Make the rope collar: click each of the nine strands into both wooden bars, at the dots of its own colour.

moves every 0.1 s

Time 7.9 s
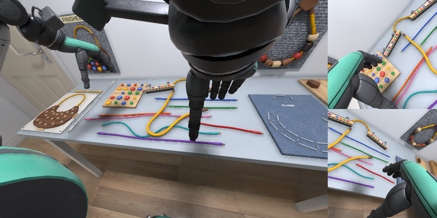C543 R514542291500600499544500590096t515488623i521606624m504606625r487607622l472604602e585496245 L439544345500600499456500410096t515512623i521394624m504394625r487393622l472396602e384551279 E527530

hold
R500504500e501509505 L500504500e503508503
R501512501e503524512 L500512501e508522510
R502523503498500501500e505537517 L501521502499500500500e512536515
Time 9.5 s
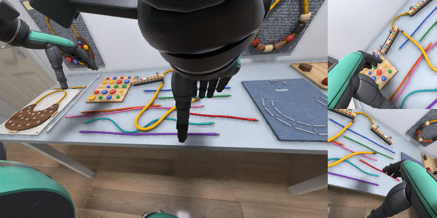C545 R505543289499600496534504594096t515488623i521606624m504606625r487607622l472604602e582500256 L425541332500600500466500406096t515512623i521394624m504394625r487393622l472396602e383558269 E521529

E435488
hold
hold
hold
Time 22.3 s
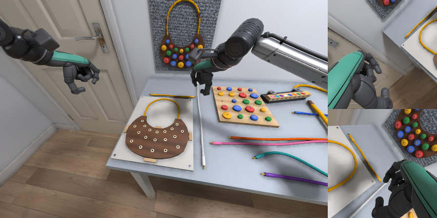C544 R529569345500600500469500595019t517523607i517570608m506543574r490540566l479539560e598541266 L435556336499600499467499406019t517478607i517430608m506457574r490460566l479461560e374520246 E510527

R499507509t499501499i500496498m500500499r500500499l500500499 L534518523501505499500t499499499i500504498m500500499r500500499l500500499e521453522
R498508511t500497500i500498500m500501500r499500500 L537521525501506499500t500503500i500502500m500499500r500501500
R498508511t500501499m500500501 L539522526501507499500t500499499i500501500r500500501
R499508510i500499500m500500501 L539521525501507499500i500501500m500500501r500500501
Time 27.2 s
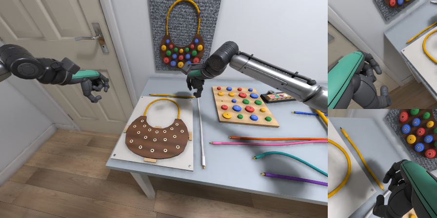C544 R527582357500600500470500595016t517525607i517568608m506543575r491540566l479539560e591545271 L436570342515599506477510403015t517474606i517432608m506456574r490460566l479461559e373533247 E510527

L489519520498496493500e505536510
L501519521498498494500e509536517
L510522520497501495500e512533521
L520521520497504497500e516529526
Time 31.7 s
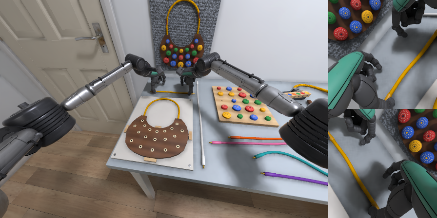C544 R523592383497600508468492594047t517504622i515588623m506543575r491540566l479539560e568547280 L489593389505600508446510416046t514495622i515412622m506456574r490460566l479461559e424552296 E510527

R502498505t498506495i500494491 L500496505t501495495i500506491
R502493500t500514485i501489485 L499490500t502489487i501511485
R502488494500501500500t501512486i501489487 L497487494500499500500t502487486i502511487e492492499
R503489489499503500500t501510490i501490493 L494489490499497501500t502490490i502510494e489493498
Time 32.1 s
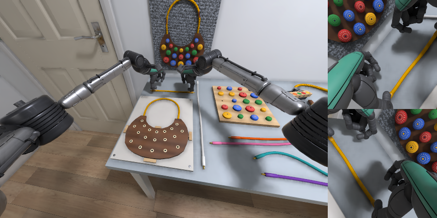C544 R524590382497600508469492595027t516518608i516576608m506543575r491540566l479539560e569547279 L488590388505600508447509416028t516483609i516424608m506456574r490460566l479461559e423551296 E510527

R503494487498504500500t501508497i501491499 L493494488498496501500t501491496i501508499
R505500486497504499500t501505499i501495500 L492500488497496502500t500495499
R505500486497503499500t500502500i500497500 L492500488497497502500i500503500
R505500485496504499500i500499500 L491500487496496502500
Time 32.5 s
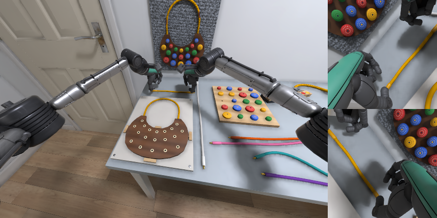C544 R526589376499600505474495596018t517523606i517569608m506543575r491540566l479539560e575546277 L485589383502600505451505413018t516477607i517431608m506456574r490460566l479461559e419550294 E510527

R505500485496504499500t500501500 L492500487496496501500
R505500486497504499500t500499500i500499500 L492500488497496501500t500501500i500501500
R505500489497503499500t500504499i501495498m500500498r500500499l500500499 L493500490498497502500t501497499i501505498m500500499r500500499l500500499
R503500492t500502500i500499500m500500499r499500500l501500500 L495500492t501499500i500500499m500500501r500500501l500500501
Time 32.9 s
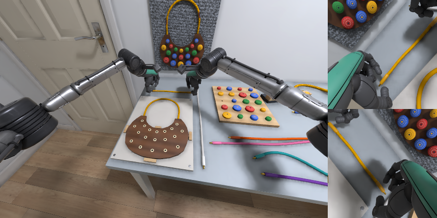C544 R528589371500600500479500598016t517525606i517567607m506543574r490540565l479539559e579547276 L482589378500600501455501410016t517476606i517434607m506456574r490460565l479461559e415550293 E510527

R501499496499501500500t500504499i500497499l500500499 L498499495499499501500t500497499i500502499m500500499r499500500l500499500
Rt500500501i499502501m500500501r500500501l500500501 Lt500499500i500498501m500500501r500500501l500500501
R500500499t500499500 L500499500
Li500498501
Ri500501500 Lt500501500
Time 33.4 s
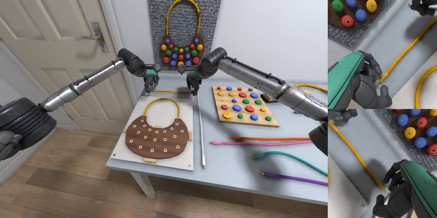C544 R528589370500600500479500598016t517525606i517568608m506543574r490540566l479539560e580547276 L481589377499600501456500410015t517474606i517432608m506457575r490460566l479461560e414550293 E510527

Rt501503500i501497500 L500500500t500497500i500503500
R499501503500501500500t501505500i501495500 L501501502t500498500i500502499m500500499
R499503506 L502503505500499500500t501494498i501506497m500500497r500500498l500500498
R498505511500503500500t500500499i500499500l500500499 L504506510t500497500i500503500m500500499r500500499l501500500
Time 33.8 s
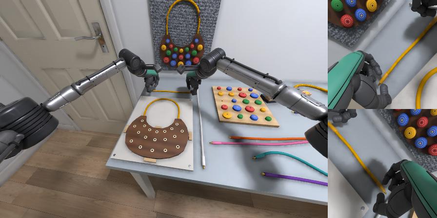C544 R528590372500600500480500598009t518529606i518564608m506543574r490540566l479539560e579547276 L482590379499600500457500410009t517470605i518436606m506457573r490460565l479461559e415550293 E510527

R498507513500504500500t500504498i500495497m500500498r500500498l500500498 L505508513500498500500t500497499i500504499r500500499l500500499
R498509513500504500500t500500501i500499500m500501500r499500500l501500500 L504509513500498500500t500501501i500500502m500500502r500500501l500500501
R499510511t500503499i501495498m500500499r500500499l500500499 L503509510500498500500t500499500i500502500m500500501
R499510506t500499501i500502501m500500501r500500501l500500501 L502510505t501494498i501507498m500500498r500500498l500499498
